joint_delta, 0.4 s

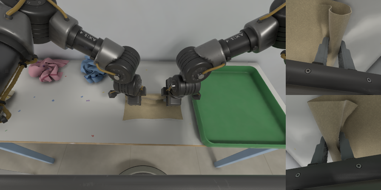R joints 100 16 -122 122 -56 -31 99, 490 -108 31, 40 14 -91, -92 1 -40, 23. L joints 101 2 -121 113 -55 -26 103, 493 18 30, 38 -16 -91, 92 -2 39, 20. Torso joints 643. Base. Head 0 55. Camera 123 0 568, 57 0 -82, 0 -100 0

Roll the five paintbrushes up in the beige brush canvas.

R486499485502507371485494 L491493477507502370499496 B500500500
